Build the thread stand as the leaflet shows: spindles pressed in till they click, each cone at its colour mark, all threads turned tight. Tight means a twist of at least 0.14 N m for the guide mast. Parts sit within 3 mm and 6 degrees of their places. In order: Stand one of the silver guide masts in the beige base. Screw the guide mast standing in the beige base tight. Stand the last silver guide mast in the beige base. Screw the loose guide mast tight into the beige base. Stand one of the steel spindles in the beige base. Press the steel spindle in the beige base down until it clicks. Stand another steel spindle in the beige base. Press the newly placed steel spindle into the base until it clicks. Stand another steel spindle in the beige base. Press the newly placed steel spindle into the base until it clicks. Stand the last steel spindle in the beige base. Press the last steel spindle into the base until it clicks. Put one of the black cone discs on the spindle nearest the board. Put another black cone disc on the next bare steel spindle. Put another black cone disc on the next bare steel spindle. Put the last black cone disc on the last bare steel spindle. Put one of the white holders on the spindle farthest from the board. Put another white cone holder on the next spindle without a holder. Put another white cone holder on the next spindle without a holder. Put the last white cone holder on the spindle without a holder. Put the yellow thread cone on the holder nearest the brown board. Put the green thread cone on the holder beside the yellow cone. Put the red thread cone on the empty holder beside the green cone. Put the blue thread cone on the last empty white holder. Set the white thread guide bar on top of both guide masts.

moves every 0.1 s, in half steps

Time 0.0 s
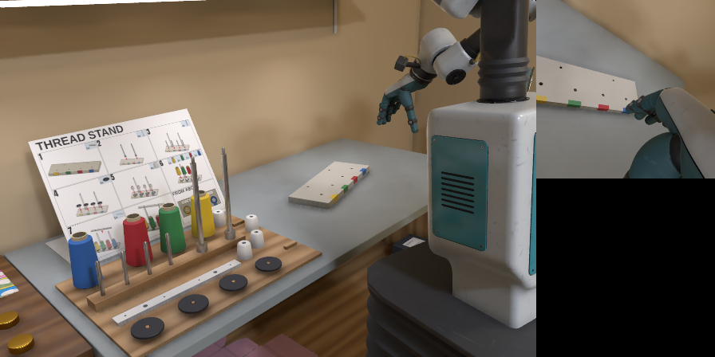C520 R581575556500600500449500586096t515488623i521606624m504606625r487607622l472604602e648487487

R499496496
Rm500498500
Ri498500500m500481499r500489501l500498501
Ri496500500m500456485r500458494l502476507
Ri495500500m502445462r502437467l506446496
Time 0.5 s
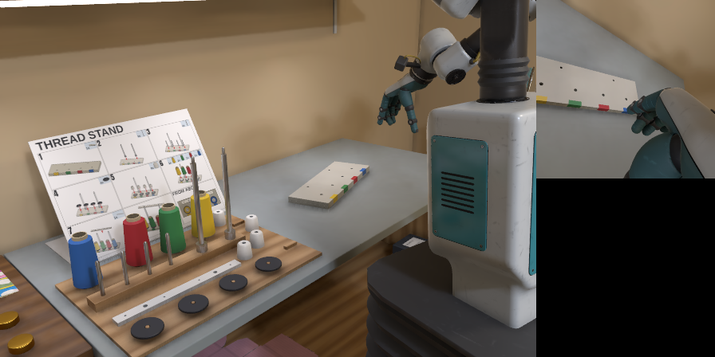C520 R581575556500600500449500586085t515488623i518605624m504571617r487576620l473588608e647487487

Rm502460457r503451448l507440468
Ri498500500m502484470l505463455
Rm501496488l501490466
Rm500499494l500500486
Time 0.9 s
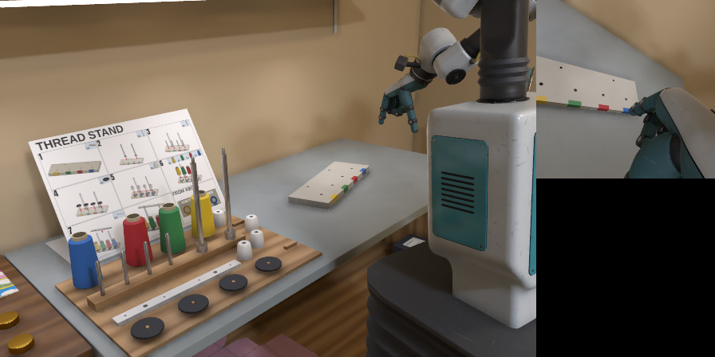C520 R581575556500600500449500586072t515488623i515605624m506544579r490540571l479538566e647487487

Rm500500495r500500495l500501494
R499498498
R502498499
R506496500
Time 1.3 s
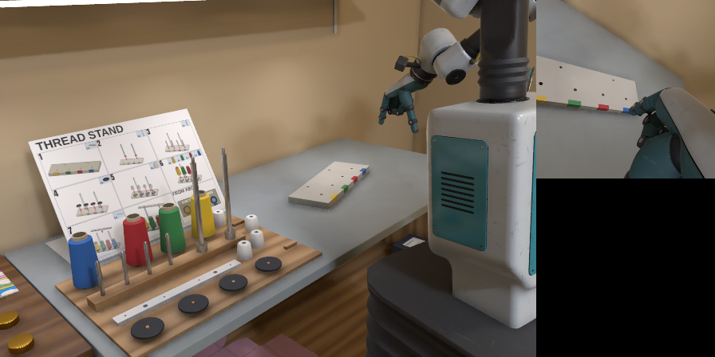C520 R581575556500600500449500586072t515488623i515606624m506544574r490540566l479539560e648487487

R511496502499502503500
R516496502500502504500
R521498505498502505500
R526498505498502505500
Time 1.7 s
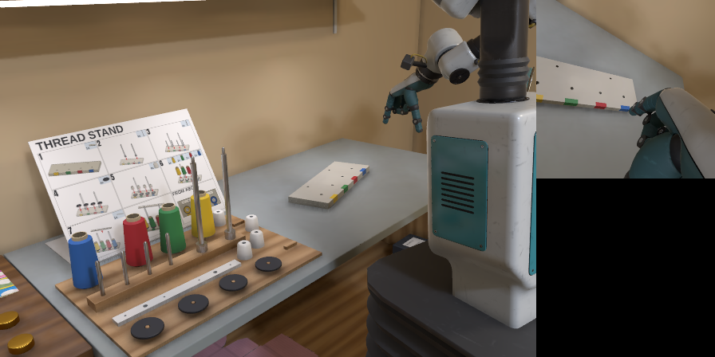C520 R584575557497600499449499586072t515488623i515606624m506544574r490540566l479539560e654491488

R528502506496502506500
R529504504496502506500
R530510501494502507500
R530512499494500507500
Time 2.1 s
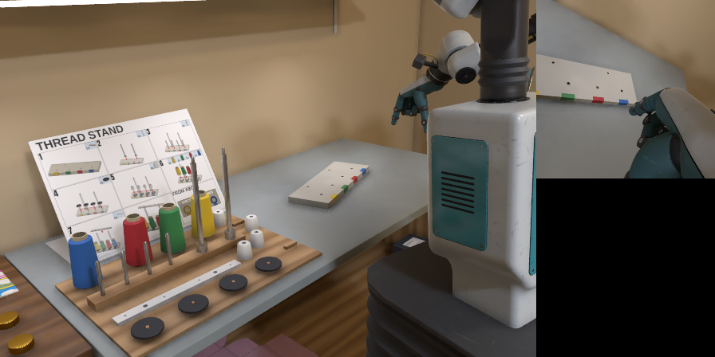C520 R591577558492600495451500587072t515488623i515606624m506544574r490540566l479539560e665500490

R528518495492498507500
R526522494490496508500
R522526489489494511500
R515528488487492511500
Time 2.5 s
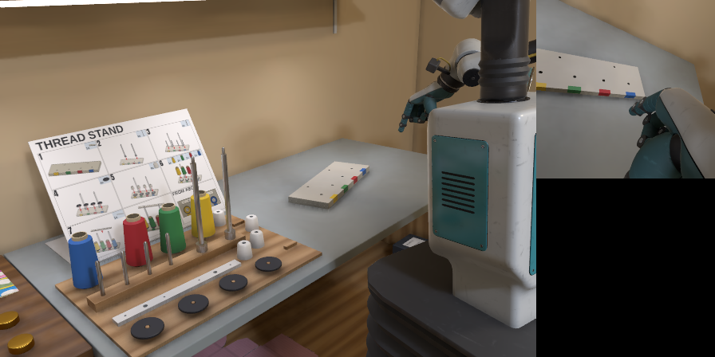C520 R595582557485598488448502585072t515488623i515606624m506544574r490540566l479539560e678516492

R508532482487490511500
R503532480487488510500
R497534475487486511500
R492532473487484511500
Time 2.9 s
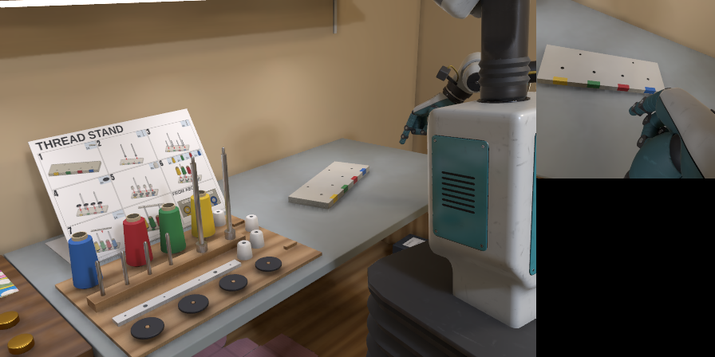C520 R596589553479595478441505580072t515488623i515606624m506544574r490540566l479539560e685535494

R485532472488482513500e513610510
R480528471490480513500e503592507
R476524471490480513500e500594504
R473520470490480513500e491590505
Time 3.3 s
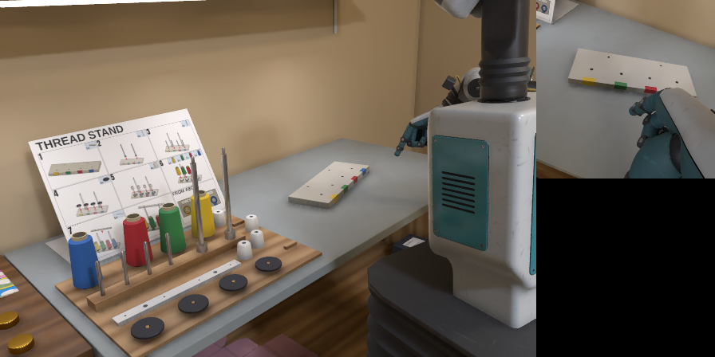C520 R592595547474591468430505571072t515488623i515606624m506544574r490540566l479539560e686555496

R474518472492480512500e489582504
R475514473494482511500
R476510477495484510500
R479510478497486510500
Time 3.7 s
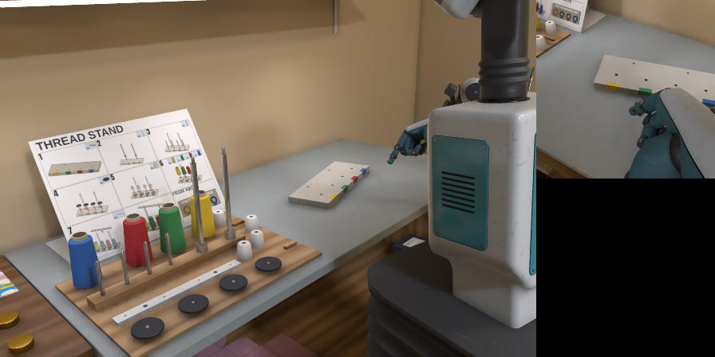C520 R587598542471588461422502562072t515488623i515606624m506544574r490540566l479539560e684570497

R482504481498488507500
R486502486498492505500
R489500489499494503500
R494498496
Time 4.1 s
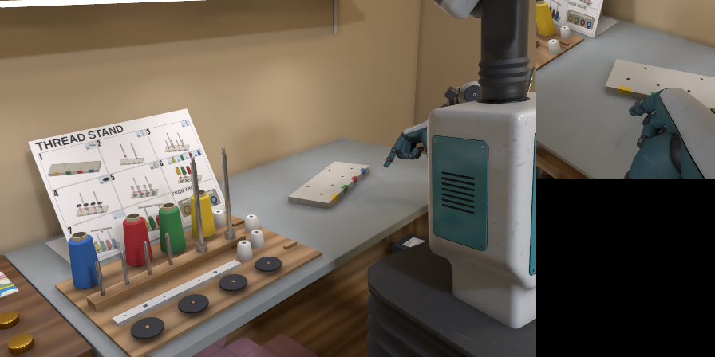C520 R585599540471586459418500558072t515488623i515606624m506544574r490540566l479539560e682576498

hold
hold
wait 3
R497494497
R496494495
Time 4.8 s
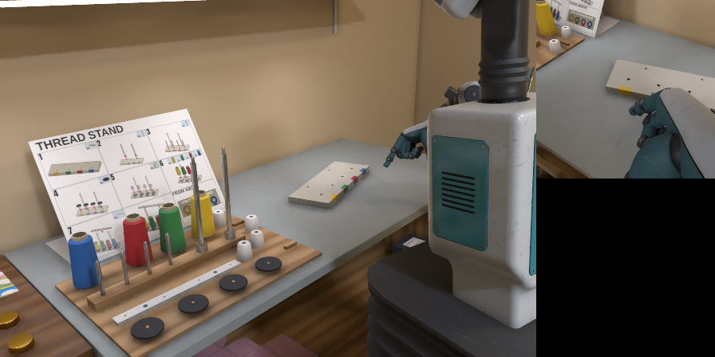C520 R585598540471586459418500558072t515488623i515606624m506544574r490540566l479539560e681577498

hold
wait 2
R497496499
R497488499501500502500e501490497
R497476499e499486496
